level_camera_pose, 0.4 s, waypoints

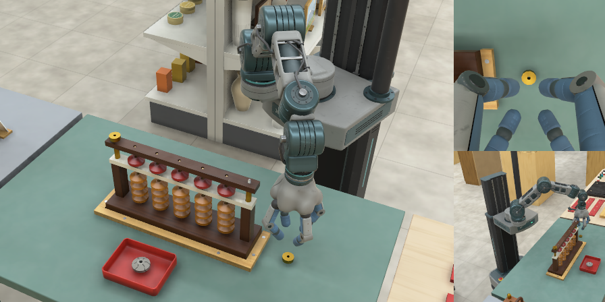R 159 940 896, 0 100 0, 35 0 -94, 40, tips 0 -29 157, 29 0 157, 0 30 157, -29 0 157. Base. Camera 1044, 1 62 78, 100 -1 0
R540735474500600500535500406040t500500500i500500500m500500500r500500500 B500500500

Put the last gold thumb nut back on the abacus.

R539756474500600500535500406040i501500500
